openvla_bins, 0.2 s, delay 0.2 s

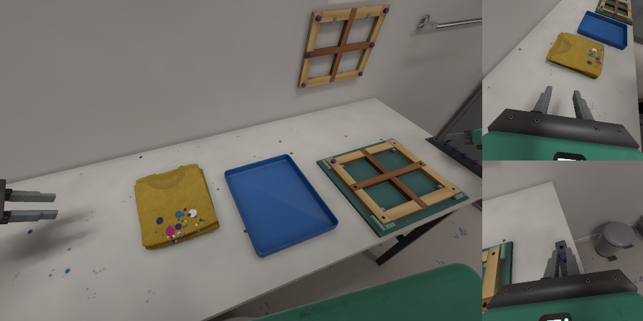R 764 -87 788, -17 -5 98, 97 -17 16, 14. L -434 103 494, 61 17 78, 57 59 -57, 43. Base. Camera 571, 0 -69 -72

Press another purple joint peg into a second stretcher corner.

114 108 106 128 128 128 1 128 128 128 128 128 128 99 128 128 128
